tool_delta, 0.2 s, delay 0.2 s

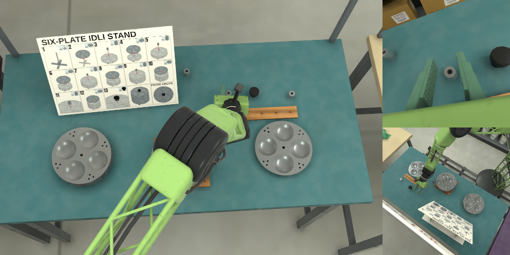R 145 1449 700, 2 55 84, 100 0 -2, 34. Base. Camera 1497, 1 93 36, 100 -1 0

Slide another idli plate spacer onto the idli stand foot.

R472500518 B500500500
